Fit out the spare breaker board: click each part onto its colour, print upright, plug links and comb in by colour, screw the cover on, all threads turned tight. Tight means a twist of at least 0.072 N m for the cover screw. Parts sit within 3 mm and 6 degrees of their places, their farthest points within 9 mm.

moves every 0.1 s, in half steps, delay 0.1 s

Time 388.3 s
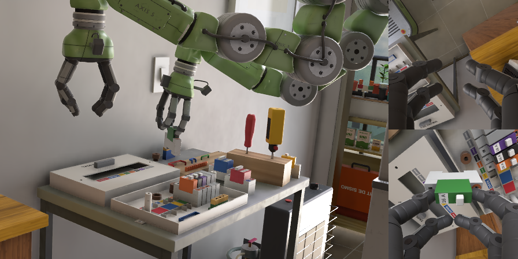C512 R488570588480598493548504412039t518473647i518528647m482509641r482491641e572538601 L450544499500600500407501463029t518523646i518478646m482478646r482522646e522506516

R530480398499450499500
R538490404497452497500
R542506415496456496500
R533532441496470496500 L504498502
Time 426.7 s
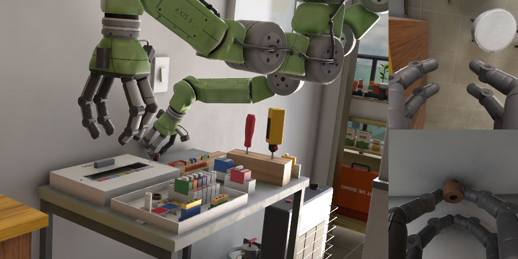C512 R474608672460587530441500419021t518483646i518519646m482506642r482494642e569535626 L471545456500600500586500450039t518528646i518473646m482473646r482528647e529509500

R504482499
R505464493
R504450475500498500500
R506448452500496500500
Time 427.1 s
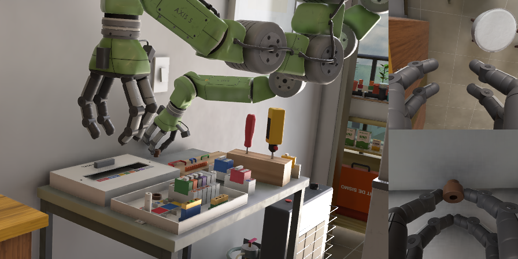C512 R474602670460587530441500419021t518483646i518519646m482506642r482494642e571537625 L471545456500600500586500450039t518528646i518473646m482473646r482528647e529509500

R506456425500494500500
R508470407500494500500
R509482396503492500500
R509486393503492500500
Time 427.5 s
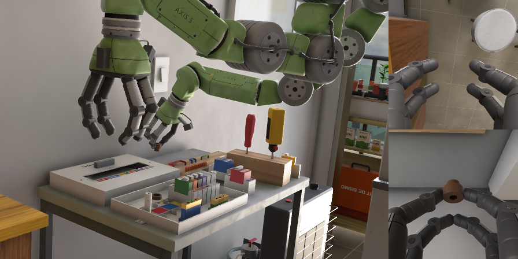C512 R475595651458586528445501416021t518483646i518519646m482506642r482494642e577542616 L471545456500600500586500450039t518528646i518473646m482473646r482528647e528509500

R509490390500492500500
R509492390500492500500
R509494390500490500500
R509494390500490500500
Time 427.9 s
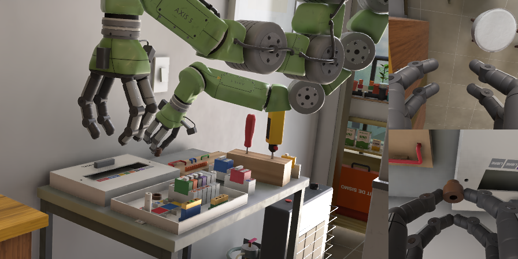C512 R476593627456586526450502413021t518483646i518519646m482506642r482494642e581544608 L471545456500600500586500450039t518528646i518473646m482473646r482528647e528509500

R511496389497490500500
R509498390497492500500
R509500390497492500500
R509502390499490501500
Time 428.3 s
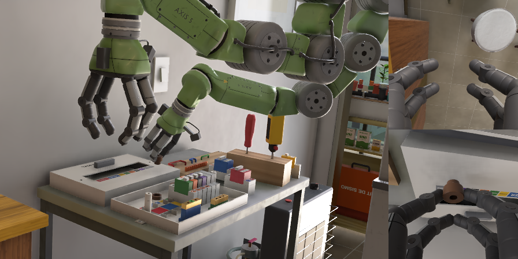C512 R478593603455586523456501410021t518483646i518519646m482506642r482494642e583545600 L471545456500600500586500450039t518528646i518473646m482473646r482528647e529509500

R510506394499490501500
R510512400499490499500
R509526414499492499500
R508538431497494500500
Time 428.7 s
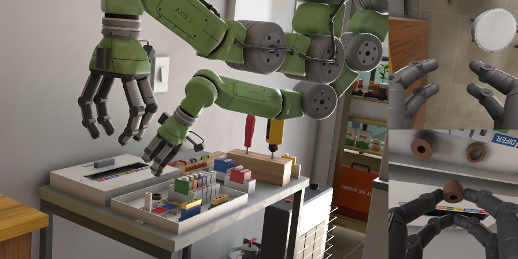C512 R480596582454586520462501408021t518483646i518519646m482506642r482494642e582544593 L471545456500600500586500450039t518528646i518473646m482473646r482528647e529509500

R507540459
R504532483
R503518497
hold
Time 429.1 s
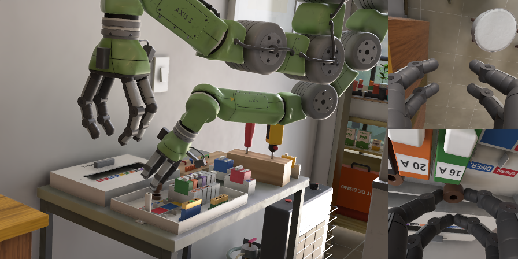C512 R480603576454587519463500407021t518483646i518519646m482506642r482494642e582544591 L471545456500600500586500450039t518528646i518473646m482473646r482528647e529509500

R503500503
hold
R503498500
hold
hold
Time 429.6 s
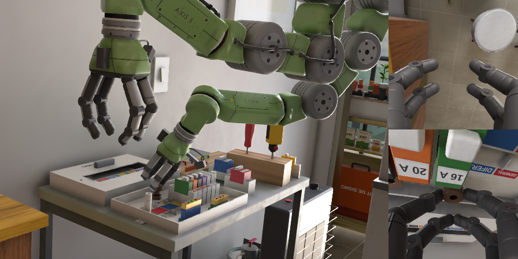C512 R480603576454587518463500407021t518483646i518519646m482506642r482494642e582544591 L471545456500600500586500450039t518528646i518473646m482473646r482528647e529509500

hold
R504500502500510500500
R503500503500522500500
R503500503499534499500
R504500504499540499500
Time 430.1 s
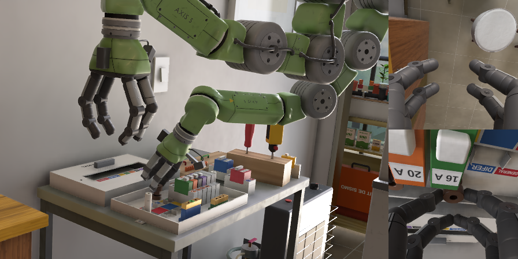C512 R480604577456587523453500411021t518483646i518519646m482506642r482494642e579542589 L471545456500600500586500450039t518528646i518473646m482473646r482528647e529509500

R504500504499536499500
R503500503497526500500
R504498502497514500500
R504498502
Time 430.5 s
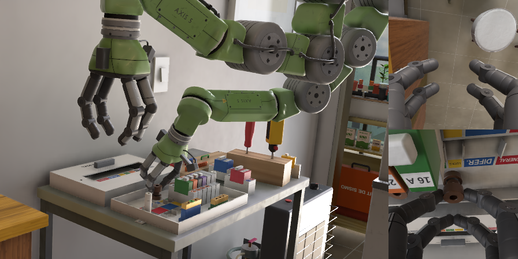C512 R480604577463588531434499425021t518483646i518519646m482506642r482494642e575539587 L471545456500600500586500450039t518528646i518473646m482473646r482528647e529509500

hold
hold
hold
hold
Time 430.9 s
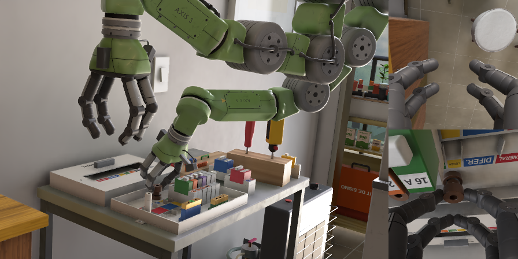C512 R481604577463588531434499425021t518483646i518519646m482506642r482494642e575539587 L471545456500600500586500450039t518528646i518473646m482473646r482528647e529509500

R504500502
R504504502
R504506502
R503508500
R503510500
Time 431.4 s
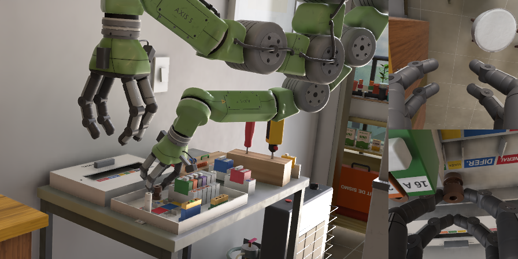C512 R481605578463588531434499425020t518483646i518519646m482506642r482494642e575539587 L471545456500600500586500450039t518528646i518473646m482473646r482528647e529509500

hold
hold
hold
R506502500
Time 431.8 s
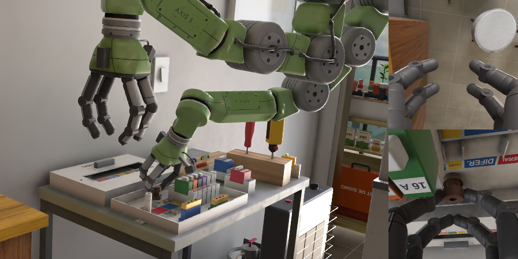C512 R480605578463588531434499425020t518482646i518519646m482506642r482494642e574539587 L471545456500600500586500450039t518528646i518473646m482473646r482528647e528509500

R501498501
hold
R500500503
R501502501
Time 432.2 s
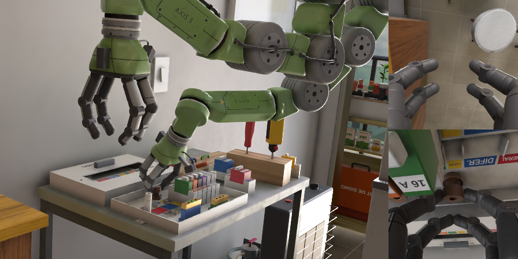C512 R480605578464588531434499425020t518483646i518519646m482506642r482494642e574539587 L471545456500600500587500450039t518528646i518473646m482473646r482528647e529509500

R501504501
R503504500t500511496i500482493m500496498r500504498
Rt500507498i500488496m500502501r500498501
R503502500t500506498i500489496m500503501r500497501
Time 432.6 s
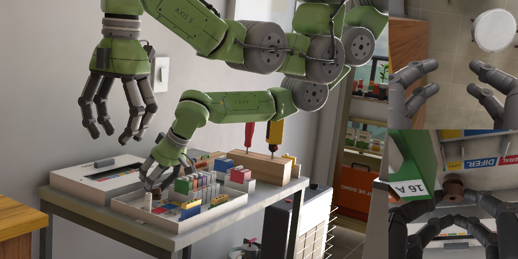C512 R480606578464588531434499425021t518482646i518519646m482507642r482494643e574539587 L471545456500600500586500450039t518528646i518473646m482473646r482528647e529509500

hold
Rt500509497i500487495m500499499r500501499
Rt500510497i500485495m500496499r500503499
Rt500508497i500488496
R504500502t500503499i500496499m500500501r500501500
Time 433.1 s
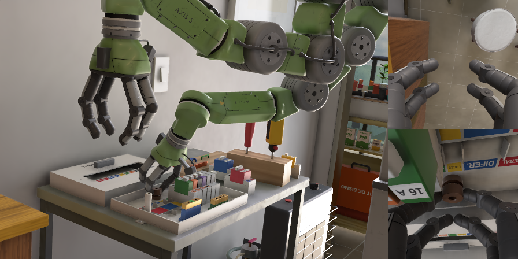C512 R480607578464588531434499425021t519482647i518518646m482507643r482493643e574539587 L471545456500600500586500450039t518528646i518473646m482473646r482528647e529509500

R506500500t500499500i500501500m500502500r500498500
R506502500t500498500i500501500m500503500r500497500
Rt500498500i500502500m500504500r500496500
Rt500497500i500502500m500504501r500496501
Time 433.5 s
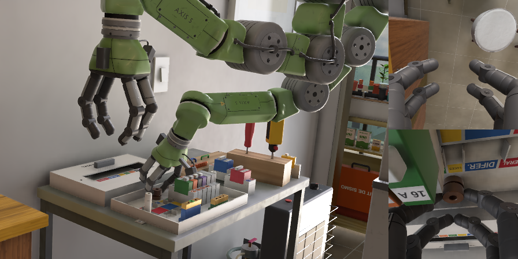C512 R481607578464588531434499425025t519480647i518521646m482509643r482491643e574539587 L471545456500600500586500450039t518528646i518473646m482473646r482528647e529509500

Rt500495500i500505500m500509501r500492501
Rt500496500m500510502r500489502
Rt500498500i500503500m500510502r500489502
Ri500500501m500508502r500492502
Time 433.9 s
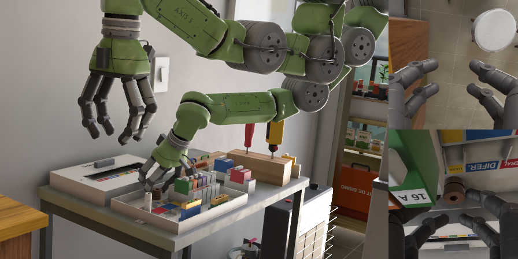C512 R481607578464588531434499425033t519476647i518525646m482518644r482482644e575539587 L471545456500600500586500450039t518528646i518473646m482473646r482528647e529509500

Ri500499500r500495502
Rm500503501
hold
hold
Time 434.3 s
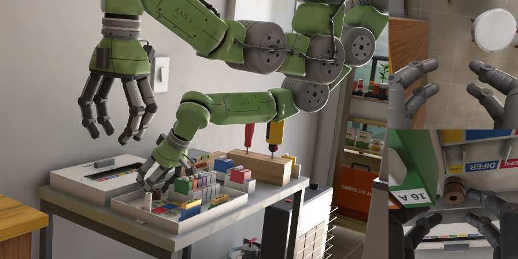C512 R481607578464588531434499425033t519475647i518524647m482524646r482476647e575539587 L471545456500600500586500450039t518528646i518473646m482473646r482528647e529509500

R503486500
R504474499
R503474497
R503484497
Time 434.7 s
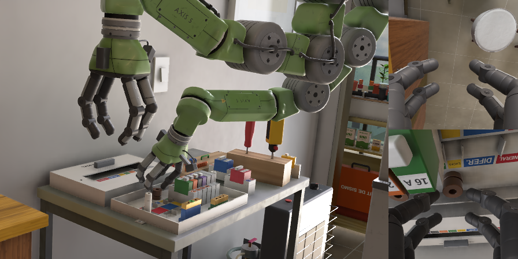C512 R481603577463588531434499425033t519475647i518524646m482524646r482476647e575539587 L471545456500600500586500450039t518528646i518473646m482473646r482528647e529509500

R501490499
hold
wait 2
Rt500505500i500495500m500496500r500505500
hold
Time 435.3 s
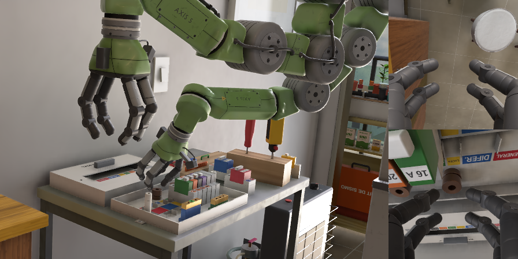C512 R481602577464588531434499425033t519476647i518524646m482524646r482476647e575539587 L471545456500600500586500450039t518528646i518473646m482473646r482528647e529509500

Rt500505500m500496500r500505500
Rt500505500i500495500m500496500r500505500
Rt500505500i500495500m500496500r500505500
Rt500505500i500495500m500496500r500505500
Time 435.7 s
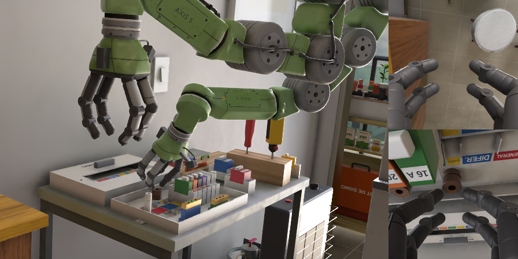C512 R481602577464588531434499425020t519482647i518518647m482519646r482482647e575539587 L471545456500600500586500450039t518528646i518473646m482473646r482528647e529509500

Rt500505500i500495500m500496500r500505500
Rt500505500i500495500m500496500r500505500
Ri500495500m500496500r500505500
Rm500496500r500503500
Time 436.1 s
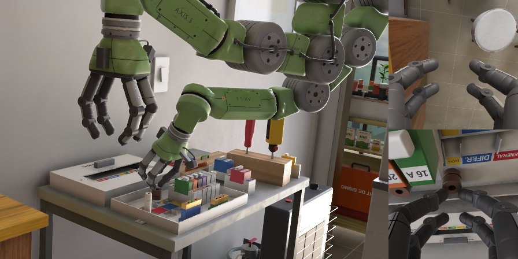C512 R481602577464588531434499425008t519489647i518513647m482515646r482488647e575539587 L471545456500600500586500450039t518528646i518473646m482473646r482528647e529509500

Ri500499500m500499500
Rt500505498i500494497m500494498r500507497
Rt500501500i500499500m500498500r500501500
hold
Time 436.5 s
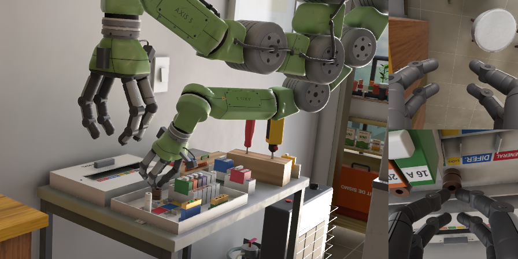C512 R481602577464588531434499425001t519492646i518508645m482511646r482492646e575539587 L471545456500600500586500450039t518528646i518473646m482473646r482528647e529509500

Rt500498501i500502501r500497501
hold
hold
R503502500
R503508500
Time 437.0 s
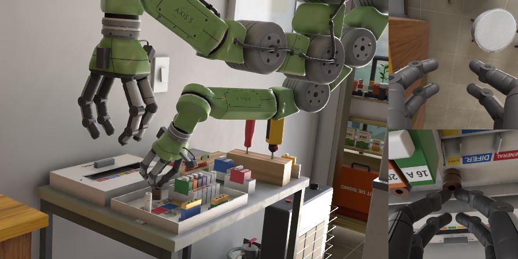C512 R481603577463588531434499425003t518491647i518510646m482510646r482490646e575539587 L471545456500600500586500450039t518528646i518473646m482473646r482528647e529509500

R506512500
R508518500
R510524502
R513532502t501499501i500501501
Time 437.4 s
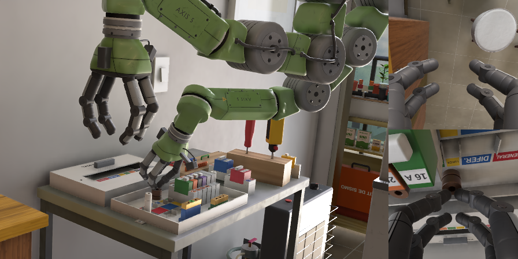C512 R481603577463587531434498425003t517490646i518509646m482510646r482490646e575539587 L472545456500600500586500450039t518528646i518473646m482473646r482528647e528509500

R513538502
R514544504t501499501i500501501m500499500r500501500
R514542504t501503499i500496499m500494498r500506498
Rt502507497i500491496m500489495r500511495
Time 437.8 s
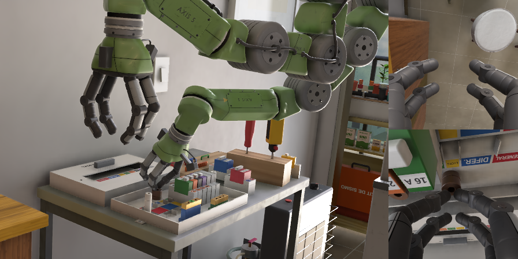C512 R481603577462587531434498425003t517490646i518509645m482509646r482491646e575539587 L472545456500600500586500450039t518528646i518473646m482473646r482528647e528509500

Rt502510496i500487494m500486493r500514493
Rt502512496i500486494m500487493r500513493
Rt503511497i500488495m500485493r500515493
R507522502t503510497
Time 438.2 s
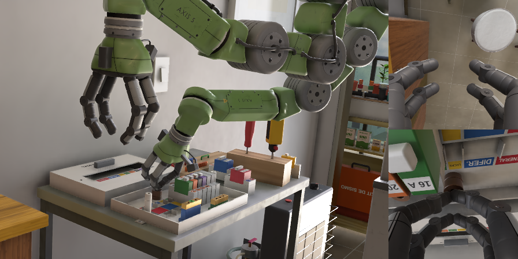C512 R481604577463587531434499425000t515493644i518504643m482506644r482495644e575539587 L472545456500600500586500450039t518528646i518473646m482473646r482528647e528509500

R503514500i500488494
Rt502496503i500507503m500505502r500495502
Rt503497503i500506503m500504502
Rt503497503
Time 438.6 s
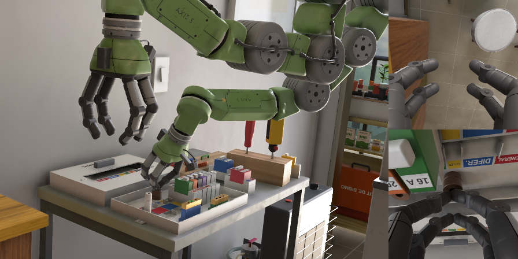C512 R481603577463588531434499425000t516491646i518505644m482508646r482492646e575539587 L471545456500600500587500450039t518528646i518473646m482473646r482528647e528509500

Ri500505502m500502501
Ri500506502
R500500500500500500500t503498501i500506502
hold
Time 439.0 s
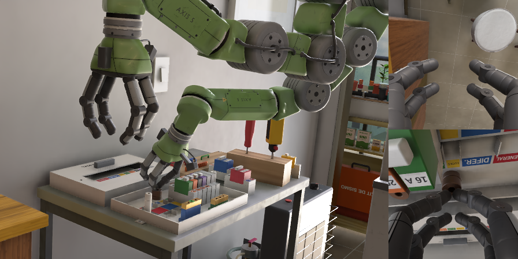C512 R481603577463588531434499425003t517490647i518509646m482510647r482490646e574539587 L471545456500600500587500450039t518528646i518473646m482473646r482528647e528509500

R501502501t503498501
Ri500499500
hold
R504500502t501495500i500502499m500504500r500496500
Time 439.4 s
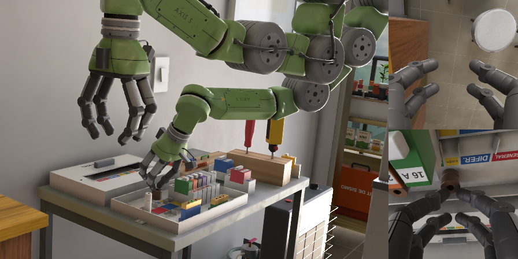C512 R480603577463588531434499425006t520489647i518511647m482510647r482490646e575539587 L471545456500600500586500450039t518528646i518473646m482473646r482528647e529509500

R506484500t501488500i500509500m500510500r500490500
R504466502t500480500i500514500m500515500r500485500
R503458500t499482499i500518500m500518500r500482500
R503464500t498485499i500519500m500519500r500481500
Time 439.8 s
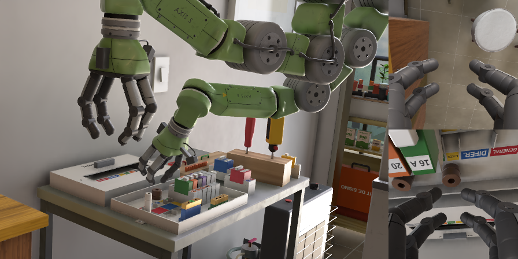C512 R480597577463588531434499425035t520472647i518523647m482523647r482477646e575539587 L471545456500600500586500450039t518528646i518473646m482473646r482528647e529509500

R503480500m500514500r500486500
Rt499495500m500509500
Ri500504500
hold
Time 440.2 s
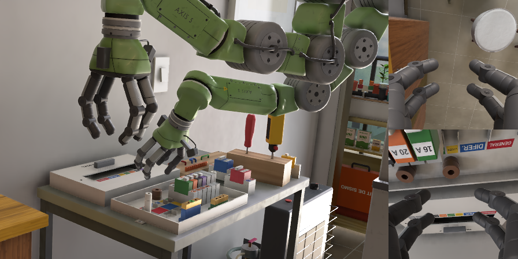C512 R480595577463588531434499425057t518463647i518536647m482536647r482464646e575539587 L471545456500600500586500450039t518528646i518473646m482473646r482528647e529509500

hold
hold
B498505500
B493515500
R503498497 B488527500
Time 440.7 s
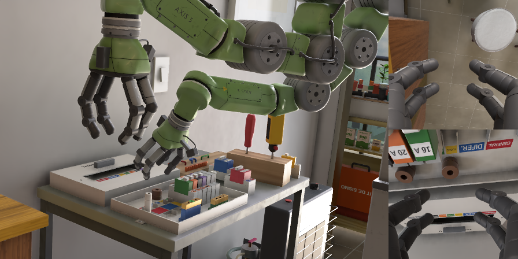C512 R480595575463588531434498425058t518463647i518537647m482537647r482464646e575539584 L471544455500600500586500450039t518528646i518473646m482473646r482528647e528509497

B483536500
B481541500
B482540500
B485533500
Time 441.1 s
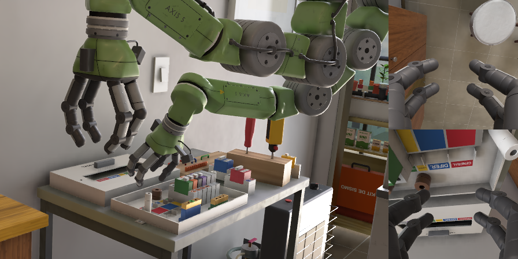C512 R477595558463588531434499425058t518463647i518537647m482537647r482464646e572539571 L467545437500600500586500450039t518528646i518473646m482473646r482528647e525509484

B490521500
B496508500
hold
hold
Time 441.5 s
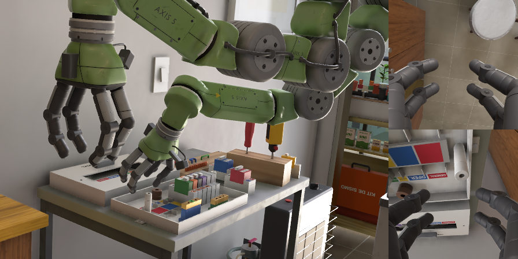C512 R475594550463588531434499425058t518463647i518537647m482537647r482464646e571539561 L466545429500600501586500450039t518528646i518473646m482473646r482528647e524509474

hold
hold
hold
hold
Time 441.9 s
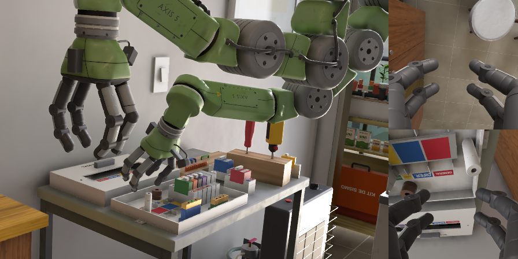C512 R475595551463588531434499425058t518463647i518537647m482537647r482464646e570538561 L466545430500600500587500450039t518528646i518473646m482473646r482528647e523509474

hold
hold
hold
R504482504t500497500i500503500m500503500r500496500
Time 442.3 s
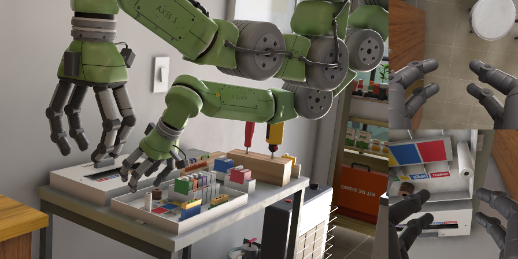C512 R475595551463588531434499425058t518463647i518537647m482537647r482464646e570539561 L466545430500600500586500450039t518528646i518473646m482473646r482528647e523509474

R501468507499504499500i500504500m500504500 L503500497
R494470535489514494500t500497500
R488478567478526487500i500502500
R485482594470532484500
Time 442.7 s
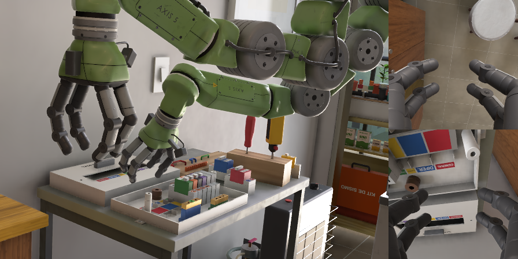C512 R474589558470592527427496432064t518460647i518540647m482540647r482460646e566537565 L466545429500600501587500450039t518528646i518473646m482473646r482528647e523509474

R487486608465536485500
R491486616465538488500
R498486615467536490500
R509488612469532493500
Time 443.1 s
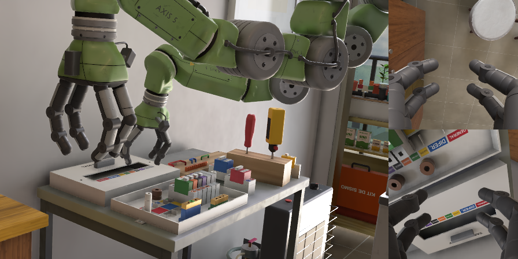C512 R471587581484598509411490456065t518460647i518540647m482540647r482460646e559532578 L466545430500600500586500450039t518528646i518473646m482473646r482528647e523509474

R522490609473528494500
R537492604478524493500
R548494602483518493500
R558496598489512494500
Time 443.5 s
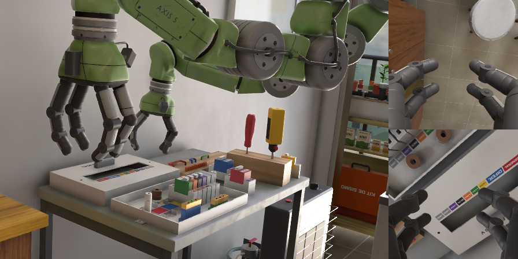C512 R478585604489599494404488474065t518460647i518540647m482540647r482460646e560532592 L466545430500600500586500450039t518528646i518473646m482473646r482528647e523509474

R564498593493510493500
R569498589495508491500
R570498588495506491500
R569498589495506494500
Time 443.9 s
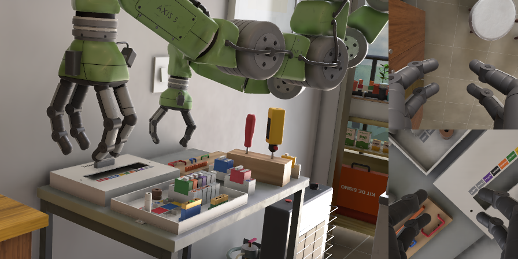C512 R492585623494599489402492481065t518460647i518540647m482540647r482460646e567534601 L466545430500600500586500450039t518528646i518473646m482473646r482528647e523509474

R570498588495506494500
R571500589495506491500
R570498590495506491500
R569498589493506493500
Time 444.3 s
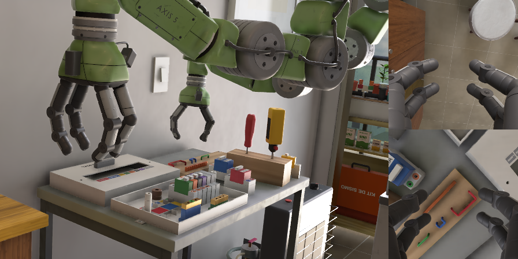C512 R506585642498599485401496486065t518460647i518540647m482540647r482460646e572533610 L466545430500600500586500450039t518528646i518473646m482473646r482528647e523509474

R570498588495506494500
R570498588495506494500
R573500588495506491500
R578498581493508493500
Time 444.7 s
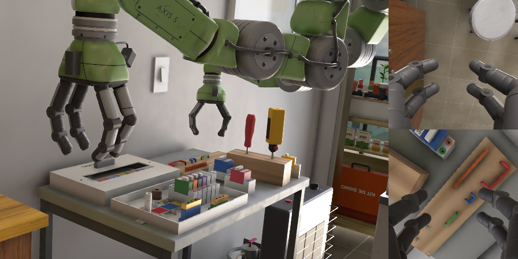C512 R521585661502598480400500490065t518460647i518540647m482540647r482460646e575530620 L466545430500600500586500450039t518528646i518473646m482473646r482528647e523509474

R585498571495510494500
R598498552495514497500
R607498533496518498500
R610498506496522498500
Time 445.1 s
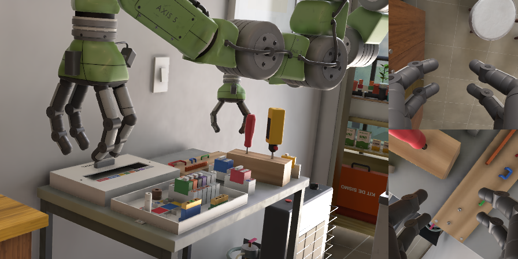C512 R541585673502597475400502500065t518460647i518540647m482540647r482460646e585530625 L466545430500600500586500450039t518528646i518473646m482473646r482528647e523509473

R611498484497524500500
R610498467499524501500
R606498459499524501500
R603502456497524500500
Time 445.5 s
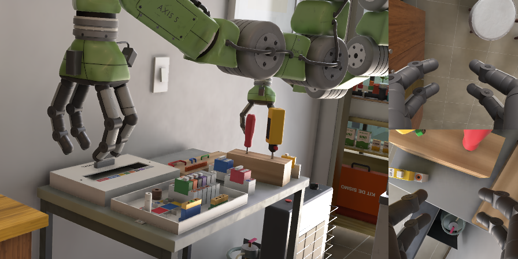C512 R564584668496597475402501518065t518460647i518540647m482540647r482460646e600536615 L466545430500600500587500450039t518528646i518473646m482473646r482528647e523509474

R599506457497524500500
R586518464499520501500
R570532470499516501500
R543538483497510500500
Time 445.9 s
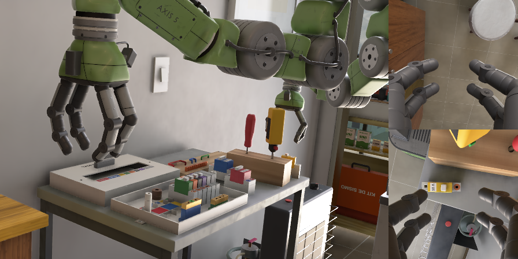C512 R582588660490596475406499533065t518460647i518540647m482540647r482460646e609540603 L466545430500600500587500450039t518528646i518473646m482473646r482528647e523509474

R520534493
R507520499
hold
hold
